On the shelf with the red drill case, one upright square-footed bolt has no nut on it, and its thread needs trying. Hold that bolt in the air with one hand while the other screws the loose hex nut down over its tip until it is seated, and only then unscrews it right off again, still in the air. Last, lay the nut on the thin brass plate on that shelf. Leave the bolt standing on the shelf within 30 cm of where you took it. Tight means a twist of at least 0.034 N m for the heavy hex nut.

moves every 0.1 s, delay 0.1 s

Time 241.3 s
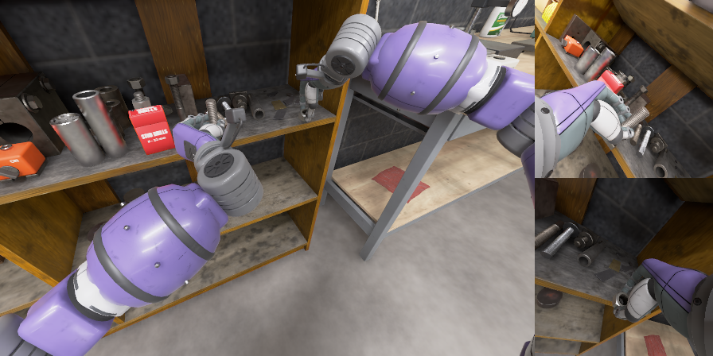C542 R523565388497599516481483597016t516526624i516568626m506545563r490544556e593535312 L469557355514520597599501486013t516474624i525446625m509446625r489456555e438570254 E464542

R480504543496500500500e457504525 L491503519e496480509
R480504543496500499500 L491502519e497481508
R480504544496500499500t501516496i501483495 L491502519t505470489i497508497m496516491e499482508
R480506542496500499500 L491503518e501487506
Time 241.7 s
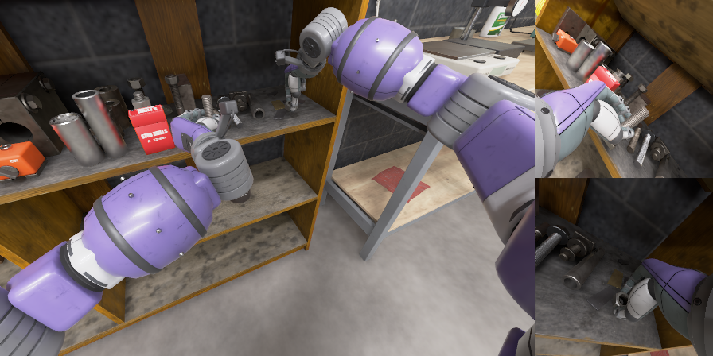C542 R515567405498600509480491598016t516526624i516568626m506545563r490544556e575537323 L465558363513520597599501487013t516474624i525446625m509446625r489456555e437562258 E464542

R482505539496501499500 L492502516m497515492e504492505
R485503532 L494501513i497511496m501510495e505496503
R489502522499501500500 L495501509e504498502
R495501512500500500500 L498500505t501471490m498513493e502499501
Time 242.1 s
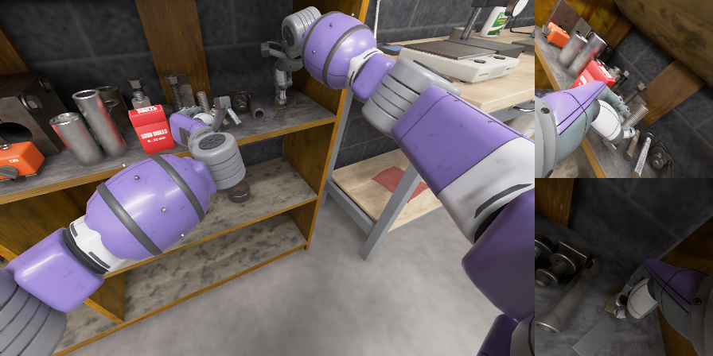C542 R508569419499600503481497598016t516526624i515568625m506545563r490544556e551534328 L462560370513520597599501487013t518473624i524444626m507446625r489456555e438558260 E464542

Le500499501
R500500501
Lm496516491
hold
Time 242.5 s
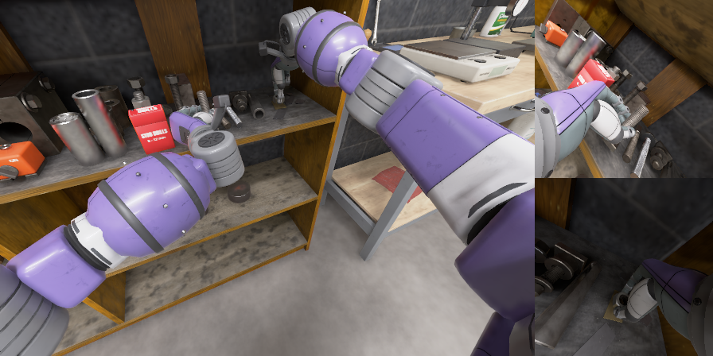C542 R507569421499600503481497598016t516526624i515568625m506545563r490544556e544532329 L461559371513520597599501487013t518473624i524445626m509446625r489456555e439557260 E464542

Lt501471490i498511496m497514492
Lm501510495
hold
Rt500517495i503483495 L500500500500500501500t501471490i497510496m499512494
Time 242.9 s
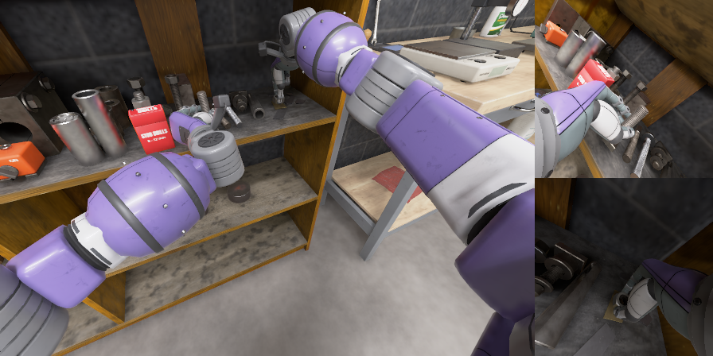C542 R507569421499600503481497598016t516526624i515568625m506545563r490544556e544532329 L461559371513520597599501487013t517473624i525445626m506445626r489456555e439557260 E464542

R500501500 L500501500499500503500m499514492
R500502500 L500502500498500505500
R500504499 L500503499497500506500i497511496m501513493
R500504499 L501504499498500505500
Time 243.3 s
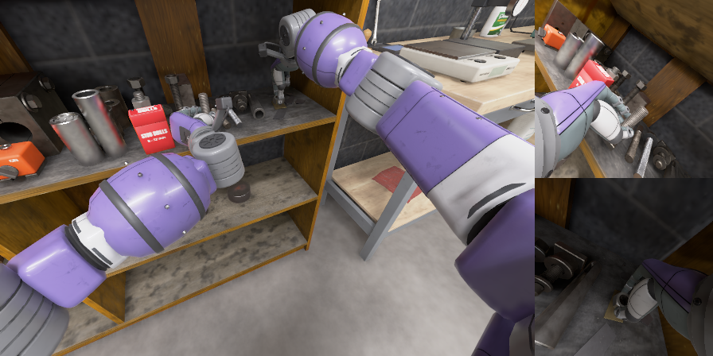C542 R507569421499600503481497598016t515526624i515568625m506545563r490544556e544533329 L461560371512522597599506487013t515473624i524445626m506445626r489456555e439557260 E464542

R501504499 L501505500
R500503499499500500500 L500504500t502472490i498512495m498515492
hold
L500501500499500500500
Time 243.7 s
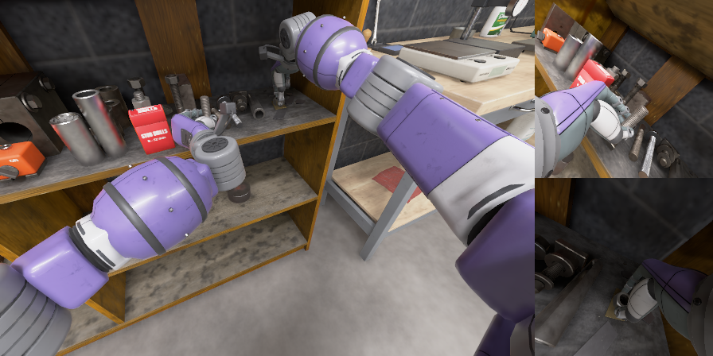C542 R507571421499600503481497598015t514526624i515568625m506545563r490544556e545533329 L461562371511524596599509486013t516473624i525444626m507445626r489456555e439558261 E464542

Li497511496m499514492
hold
L500500500
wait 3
Rt502510498i502488497 Lt500482494i498507497m498510495
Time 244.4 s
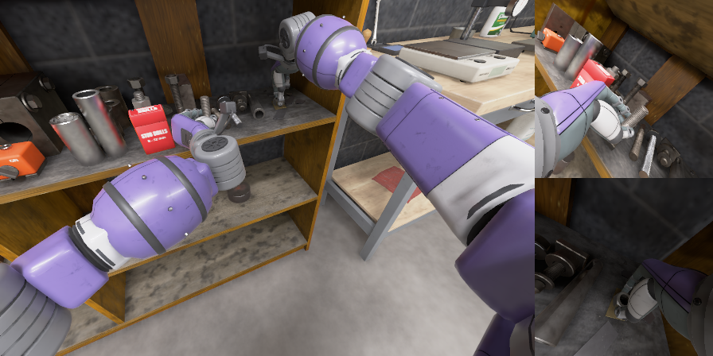C542 R507571421499600502481497598015t514526624i515568625m506545563r490544556e544533329 L461562371511525596599509486013t516473624i525444626m507445626r489456555e439558261 E464542

Rt500502500i500497500 Lt500496499i500502499m500502499
Rt500499500i500501500 Lt500501500i500499500m500499500
Rt500499500i500501500 Lt500501500i500498500m501498500
Rt500498500i500502500 Lt500501500i500498500m500498500
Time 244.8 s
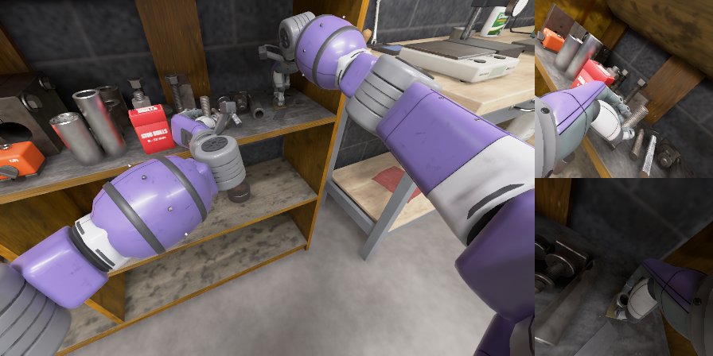C542 R507571421499600502481497598018t514525624i515570626m506545563r490544556e544533329 L461562371511525596599509486017t517475625i525443626m507443626r489456555e439558261 E464542

Rt500498500i500502500 Lt500502500i500498500m500498500
Rt500493500i500507500m500499503r500499502 Lt500505500i500491500m500492500r500501503
Rt501490500m500499506r500499505 Lt499509500i499486499m500486499r501503506
Rt501490500m500498507r500499505 Lt499507500i499487499m500486499r501503506
